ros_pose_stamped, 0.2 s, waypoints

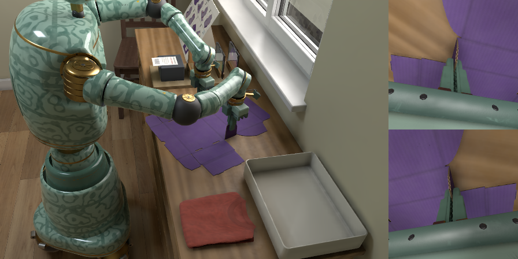R 610 -210 61, -1 1 -100, 29 -96 -1, 2. L 548 -8 59, 0 1 -100, 30 -95 0, 2. Base. Camera 143 -1186 931, 24 73 -64, 96 -27 4
right_pose: {position: {x: 0.6097, y: -0.2099, z: 0.0609}, orientation: {x: -0.989, y: -0.149, z: 0.002, w: 0.007}}
right_gripper: {position: 0.0020}
left_pose: {position: {x: 0.5481, y: -0.0078, z: 0.0595}, orientation: {x: -0.988, y: -0.152, z: -0.002, w: 0.002}}
left_gripper: {position: 0.0023}
base: {forward: 0.0000, left: 0.0000, turn_left: 0.000}

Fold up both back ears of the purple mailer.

right_pose: {position: {x: 0.5904, y: -0.2310, z: 0.0612}, orientation: {x: -0.996, y: -0.088, z: 0.003, w: 0.003}}
right_gripper: {position: 0.0029}
left_pose: {position: {x: 0.5538, y: -0.0199, z: 0.0588}, orientation: {x: -0.996, y: -0.091, z: -0.002, w: 0.007}}
left_gripper: {position: 0.0031}
base: {forward: 0.0001, left: 0.0000, turn_left: 0.000}
